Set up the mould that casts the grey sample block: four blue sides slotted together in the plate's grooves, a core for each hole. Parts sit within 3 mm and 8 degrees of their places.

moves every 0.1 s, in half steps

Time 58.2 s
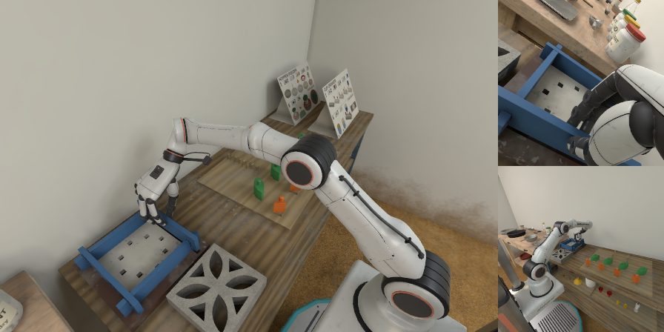C539 R431658379496599491439490421008t521551676i535579679m509581677r485561579l469560572e534581356

hold
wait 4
R504498498
Rt506540483i494479491m498482491
hold
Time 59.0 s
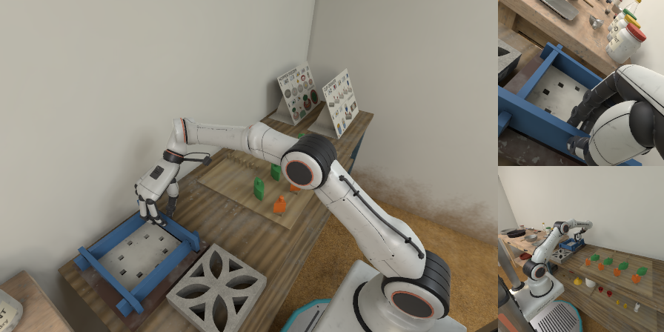C539 R432658379496599491439490421008t521551676i534580679m509581677r485561579l469560572e535581355

hold
R501496502497500499500
R499496503497500497500
R501494502
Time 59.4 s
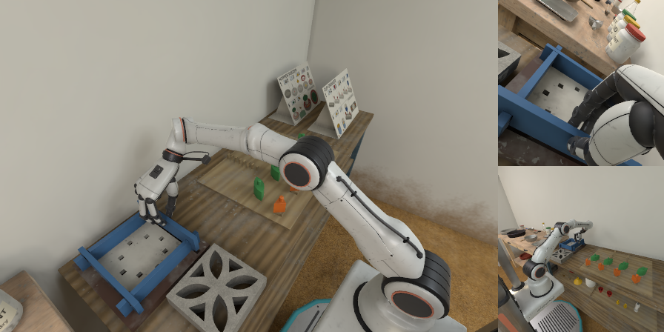C539 R431658379497599489439490421008t521551676i534580679m508581677r485561579l469560572e534582356

R502492499
R502498499
R502508499
hold
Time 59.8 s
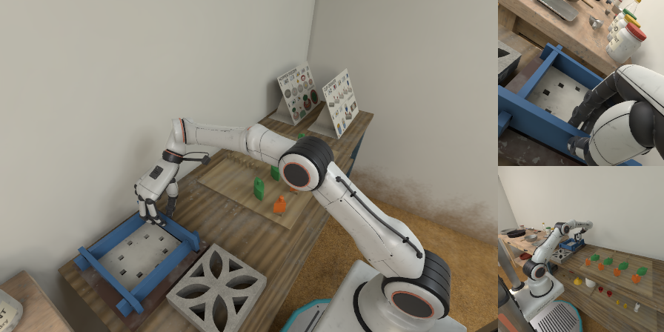C539 R431659379497599489439490421008t520551676i533580679m508581677r485561579l469560572e533583356

hold
hold
hold
R503510501
R503524501
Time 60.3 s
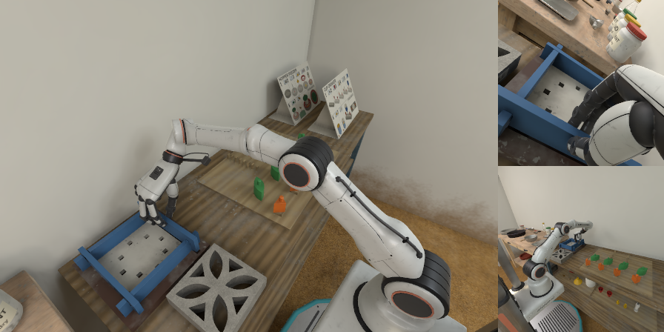C539 R431660379497599489439490421008t520551676i533580679m508581677r485561579l469560572e533583356

R503528501
R502520499
R502508499
hold
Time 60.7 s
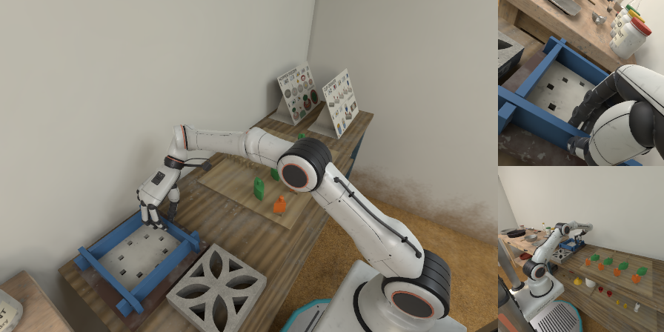C539 R431664379497599489439490421008t521551676i533580678m508581677r485561579l469560572e533584357

R502500499500502500500
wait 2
R503502501t506531488i497484493m500486493
Rt502511497i499494498m500495498
Rt500499500i500501500m500501500
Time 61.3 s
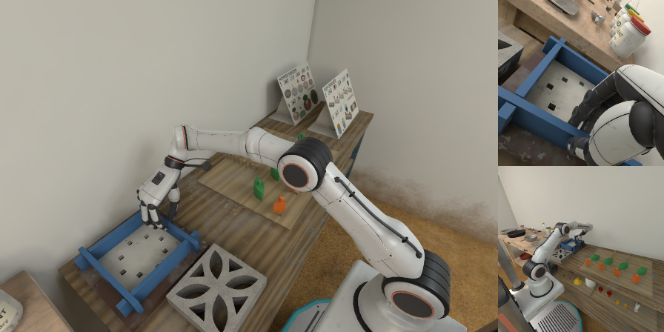C539 R431664379497599489439490422009t521550676i534580678m509581677r485561579l469560572e533584357

R502502499t500499500i499501500m499501500
Rt500499500i499502500m499502500
Rt500498500i500502500m500502500
Rt500495500i500507500m500506500r500499502l500499502
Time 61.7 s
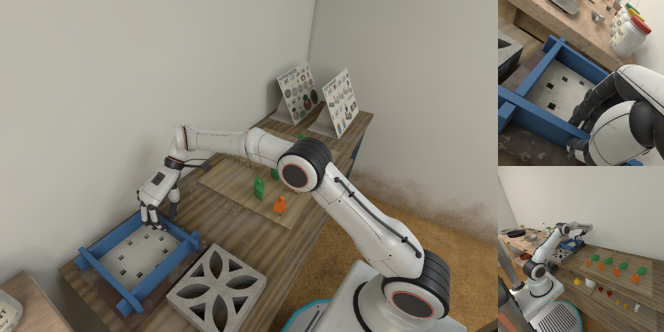C539 R431665379497599489439490422014t520547677i533582679m508584678r485561579l469560572e533584357

Rt501492500i500510500m501508500l500500504
Rt501495500i500508500m501506500r500497508l501498505
Rr500498505l502497508
R503492501r500498509
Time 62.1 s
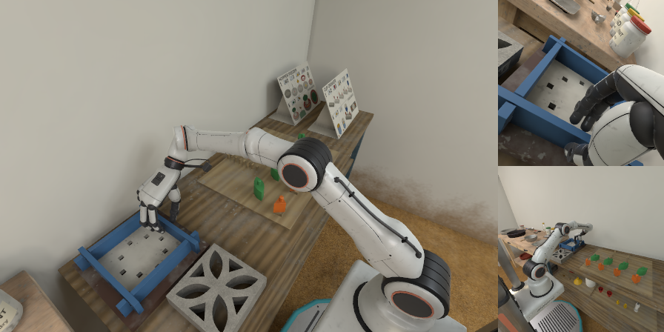C539 R431665379497599489439490422029t521541677i533592679m509591678r485558586l469557578e533584357

R503472501t500501500i500499499r500499507l500500504
R505446502r500499506l500500503
R522426510500502500500
R544420524500508500500
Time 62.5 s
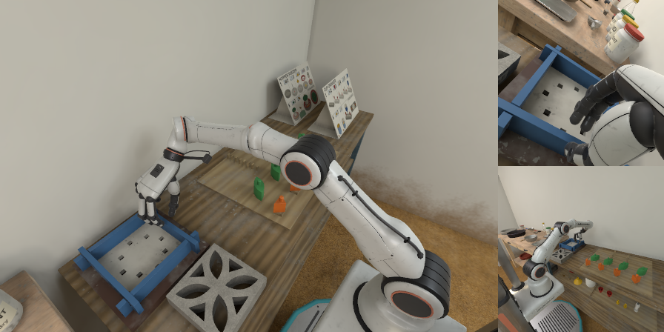C539 R433655380497599489438490422028t521542677i533591678m509591678r486557593l469556584e535580356

R574446543502514499500l501499501
R601474560502518499500
R613494565502518499500
R614498567502518499500
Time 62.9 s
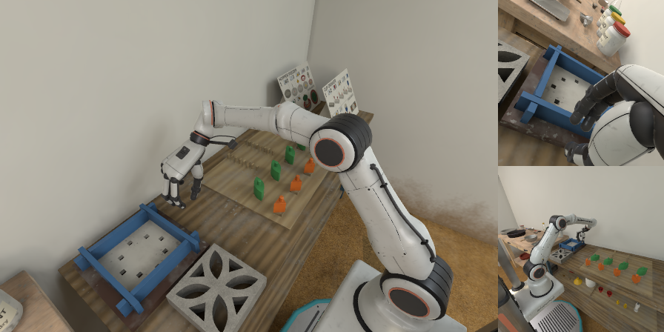C539 R453647392495600491429490430028t521542677i533591678m509591678r486557594l470555585e550566355

R613500565503518497500
R614500567503518497500
R611500566503518497500
R614500567503520497500
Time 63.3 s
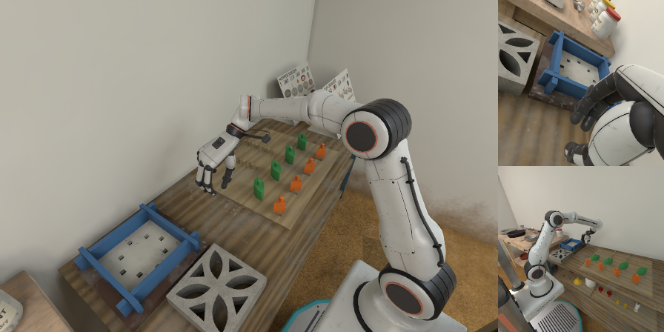C539 R477647406494600494420492441028t521542677i533591678m509591678r486557594l470555585e564558354

R614500567504520498500
R610500564502518499500
R605504562501514497500
R595512556503512497500
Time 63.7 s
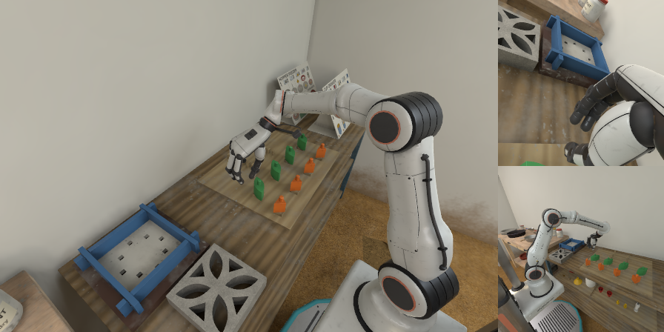C539 R501648421493600496412492453028t521542677i533591678m509591678r486557594l470555585e575555354

R569522541
R542528525501502497500
R520522511
hold
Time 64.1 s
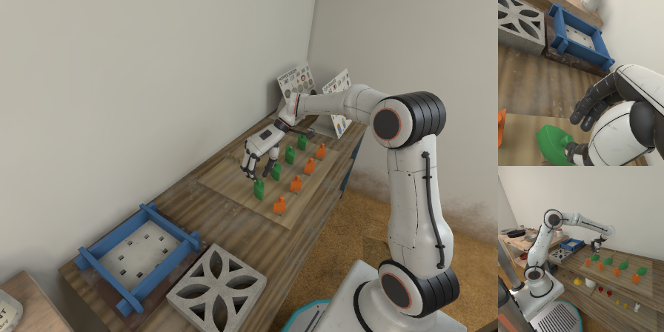C539 R512653427493600497411492456028t521542677i533591678m509591678r486557594l470555585e578556357

hold
R500498500
R500500500t500503500i500499500m500498500
R502510499t500505500i500497500m500495500
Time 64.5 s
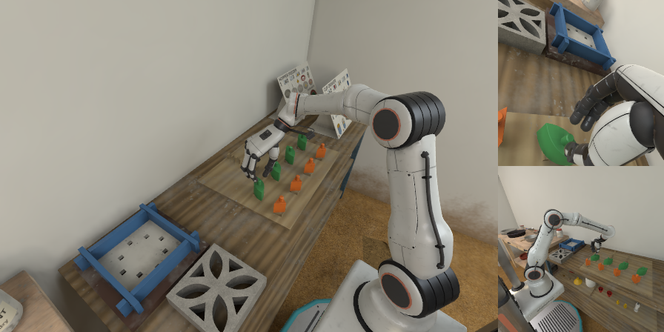C539 R512653427494600497411493456027t521542677i533590678m509591678r486557594l470555585e578556357

R501522497t500505500
R499528498t500505500i500496500m500495500
R500524500t500505500i500496500m500495500
R502514499t500505500m500495500
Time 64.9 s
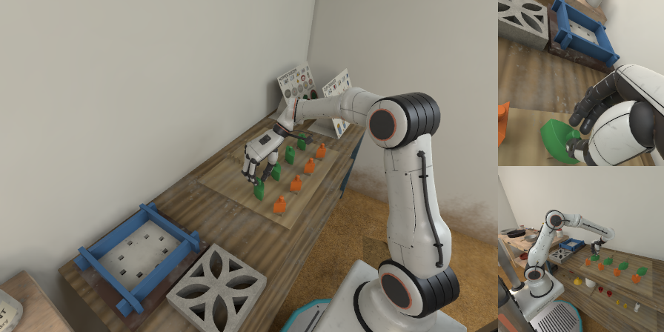C539 R512658427494600497411493456015t522549677i533586678m509584678r486557594l470555585e577557359

Rt500505500i500496500m500495500
Rt500499500i500496500m500495500
Ri500496500m500495500
Ri500496501m500500499
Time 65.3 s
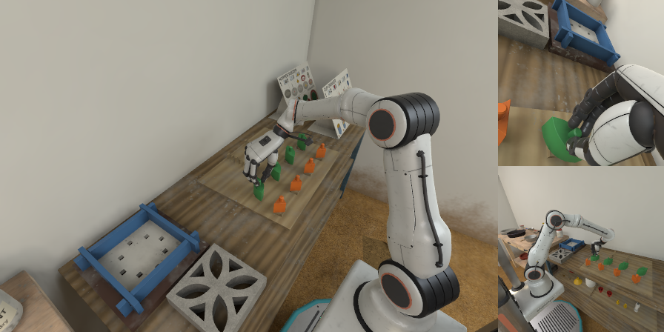C539 R512659427494600497411493456009t521550677i533582678m509579678r486557594l470555585e577557359

Ri500496500
Ri500495500m500502500
Rt500504499i500498499m500499500
Rt501509498i499497499m500496500r500501497l501500498
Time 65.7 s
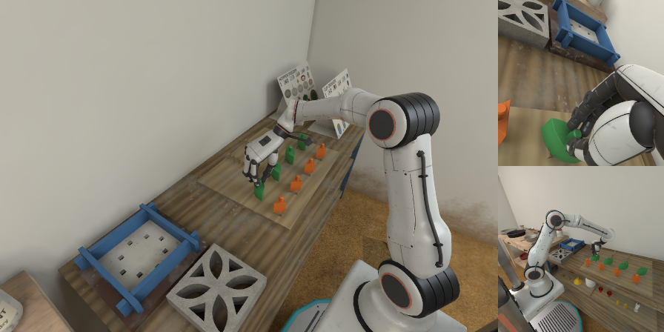C539 R512659427494600497411493456009t521549677i534578679m509580678r486557594l470555585e577557359

R502494499r500500496l501501496
R502474499t501507498r500500496
R498448496t501507498i499495498m500497498r500500496l501501496
R493420490t501508498r500500496l501501497
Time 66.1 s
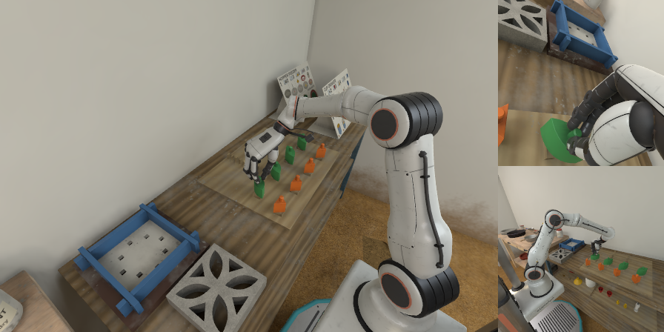C539 R512654427494600497411493456006t521551677i534579679m509578678r486557589l470556580e578556357

R482402480t501509498i499494498m499496498r500501496l501501497
R456412456t501511497m499496498r500501496l500501497
R433436434t501512496i499494498m499495498r500501496l500501497
R417466419t502512496i498493497m500495498r500501496l500501497
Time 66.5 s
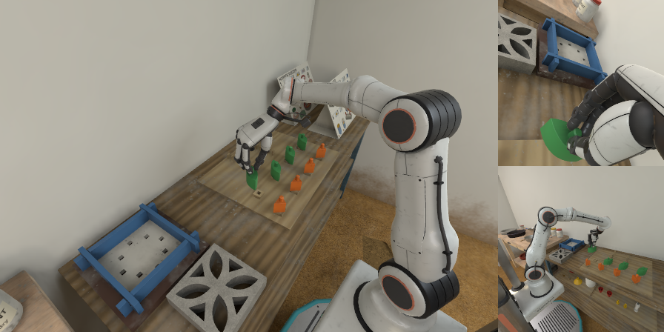C539 R502636418494600498411494456005t521552676i534579678m508577677r486558584l470558576e578552348

R415486413t502512496i498492497r500501496l500501497
R412496412l500501497
R412498412r499502498
R415498413
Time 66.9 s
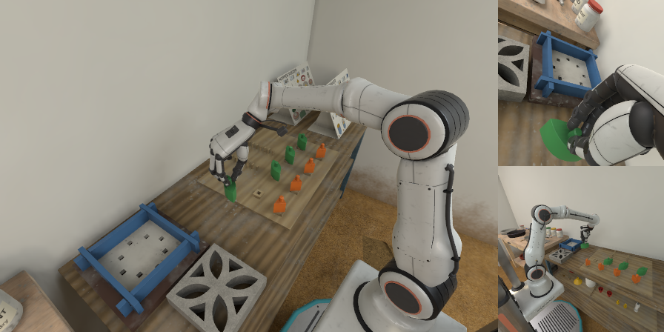C539 R482634400495600498410494456004t521552676i534579678m509577677r486559580l469559572e574550340

R412498412
R412498412
R413498414
R413496414500502504500
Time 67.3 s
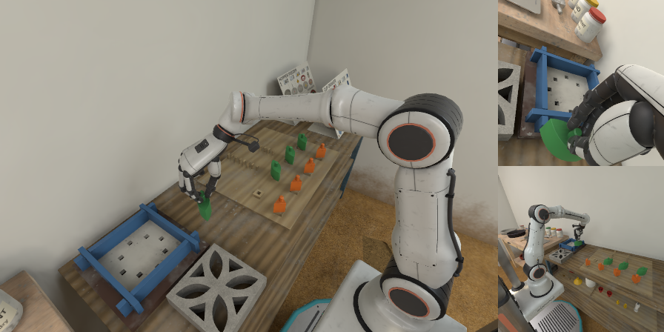C539 R462635381495600498410495456004t521552676i534579678m509577677r485560580l469559572e570550335

R412496412
R412498412
R410498413
R411498415
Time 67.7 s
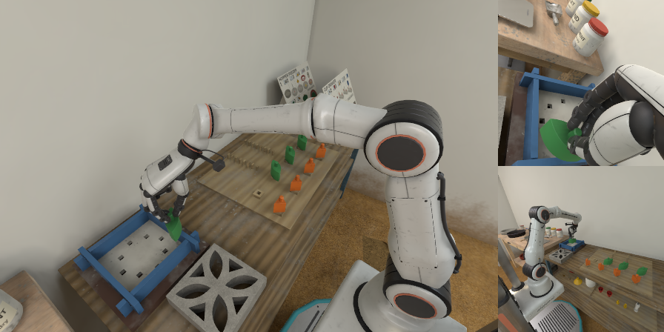C539 R442635362495600498410495456004t521552676i534579678m509577677r485560580l469559572e562552332

R415498418
R421502422500502504500
R429508429
R449516451
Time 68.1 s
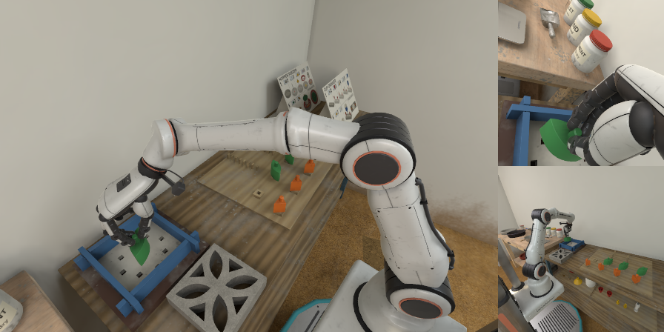C539 R426635346495600498410495457004t521552676i534579678m509577677r485560580l469559572e551556330

R469520470
R487514486
hold
hold
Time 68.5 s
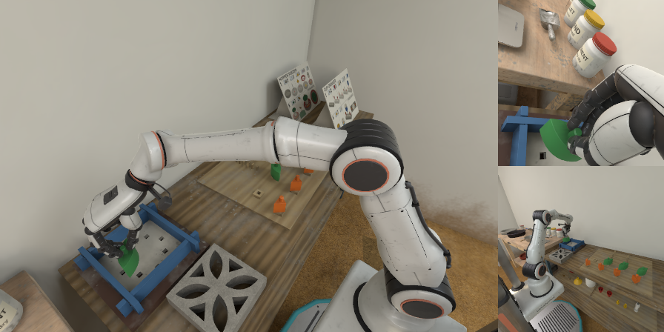C539 R419639340494600498410494457004t521552676i534579678m509577677r485560580l469559572e548558329

hold
hold
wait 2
R502496504
hold
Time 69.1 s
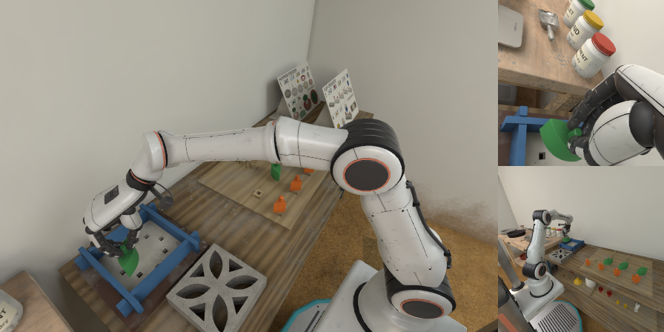C539 R419639340493600498410493457004t521552676i534579678m509577677r485560580l469559572e548558329

R503498501
hold
hold
R507516501498510501500
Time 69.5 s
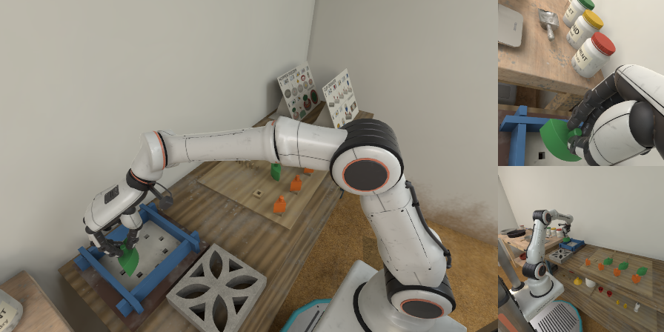C539 R419639340493600498410493457004t521552676i534579678m509577677r485560580l469559572e548558329

R507538501497518503500
R504550500499514503500
R504552500
R504550500
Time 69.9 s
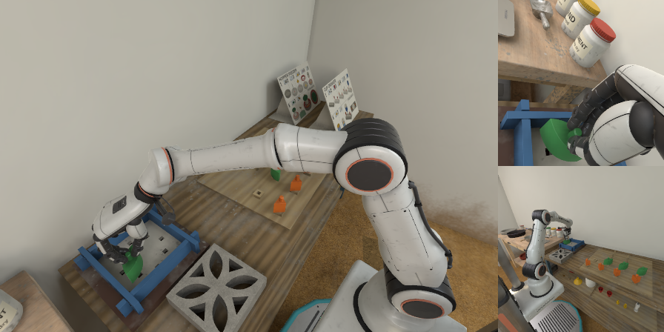C539 R419648341492600497406492466004t521552676i534579678m509577677r485560580l469559572e549557329

R503546501
R503534501
R503524501
R504512498
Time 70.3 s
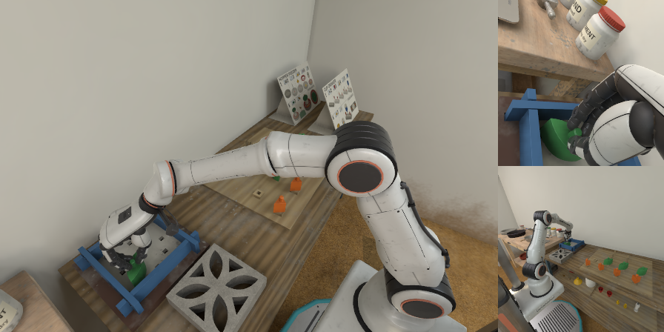C539 R419658341492600497406492466004t521552676i534579678m509577677r485560580l469559572e546559329

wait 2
R503500501
Rt502509498i499494498r500501499
Rt501503499i500498499m500499499
Rt500499500i500501500m500501500r500499500
Rt500499500i500502500m500502500r500499500
Rt500498500i499502500m500502500
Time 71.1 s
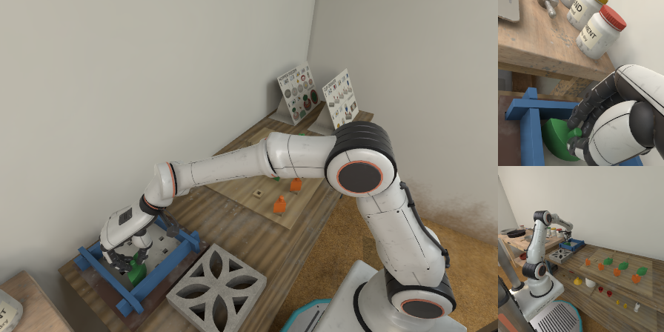C539 R420659341492600497406492466008t521550676i534581678m509578677r486560580l469559572e546559329

Rt500498500i499502500m500503500
Rt500494500i500507500m500508501r500500502l500499502
Rt500492500i500512500m500514501r500499505
Rt500494500i500510500m500511501l501497507
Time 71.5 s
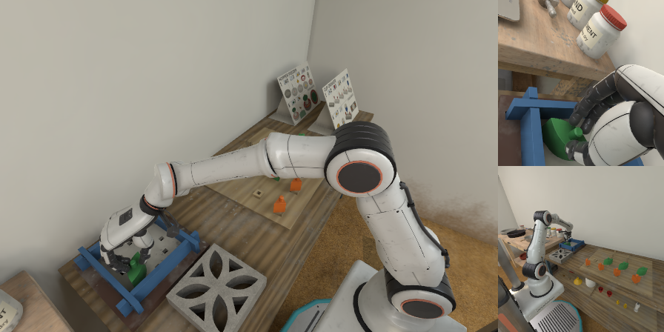C539 R420659341492600497406492466025t521544676i534590678m509589678r486559583l468558574e546559329

Ri500504500m500505500r500498509l501498505
Rl502497505
Rr500499506l501498504
R502494499i500499500r500500503l501499504
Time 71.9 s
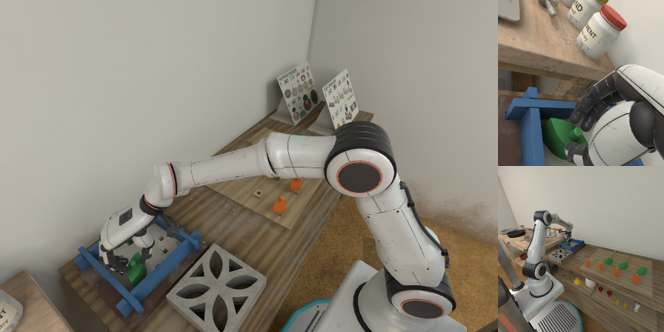C539 R420659341492600497406492466028t521542676i534592678m509591678r486557591l470555581e546559329

R503472501r500500503
R510448507l500500502
R537444534500506500500l500501502
R565456565499516498500
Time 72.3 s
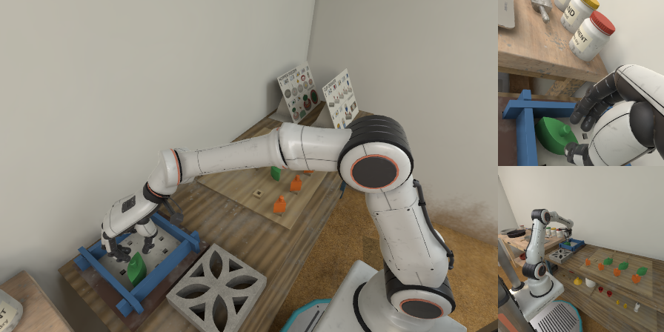C539 R425649346492600498405492469028t521542676i534591678m509591678r486557594l470555584e551556329

R583476586498530496500
R589492591498544496500
R593500594498550496500
R594500596500554496500
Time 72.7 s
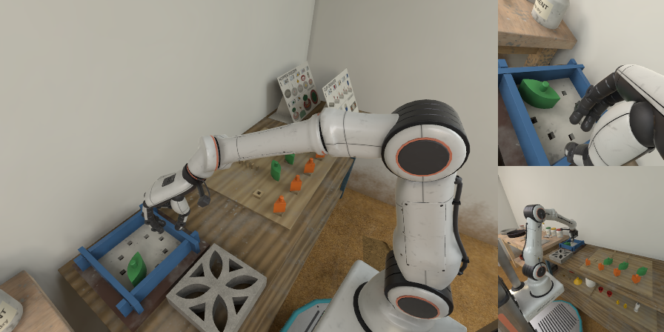C539 R444647366492600498400492502028t521542676i534591678m509591678r486557594l470556585e567549328

R593500594501554493500
R594500596502554495500
R591500595502554495500
R594500596502554495500
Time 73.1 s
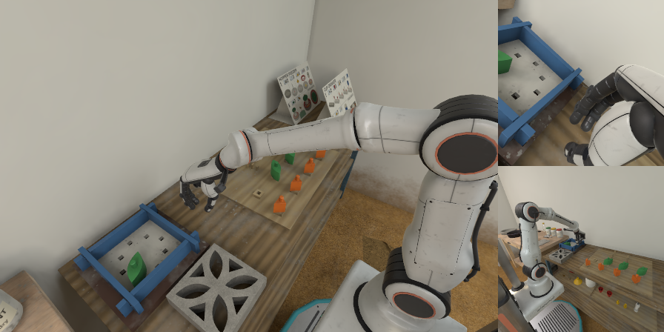C539 R464648387494600499409495542028t521542676i534591678m509591678r486557594l470556585e579545324

R594498596504554494500
R594498596504554494500
R591500595505554496500
R591502595505554496500
